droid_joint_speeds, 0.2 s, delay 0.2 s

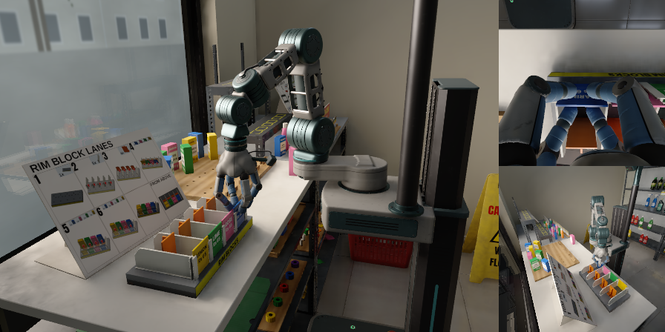R joints -10 -51 3 124 1 54 16, 371 287 962, 0 -1 -100, 72 70 -1, 27, tips 0 -23 157, 23 0 157, 0 23 157, -23 0 157. Torso joints 596. Base. Camera 5 1202 1395, 32 -89 -31, -94 -33 -4

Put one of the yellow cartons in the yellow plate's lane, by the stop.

[-0.01, 0.01, -0.09, -0.10, 0.01, 0.19, -0.01, 0.83, 0.000, 0.000, 0.000, 0.000, 0.000, 0.000, 0.000, 0.000, 0.000, 0.000, 0.000, 0.000, 0.000, 0.000, 0.000, 0.00]
